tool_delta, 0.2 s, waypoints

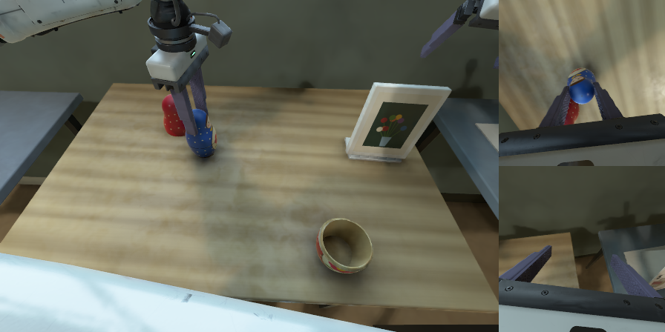R 450 235 460, 21 79 57, 94 -1 -34, 128. L -118 338 374, 0 100 0, -27 0 -96, 50. Base. Head 10 54. Camera 441, 0 81 59, 100 0 0

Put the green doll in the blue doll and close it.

L500500507500500500488 B500500500 E500500
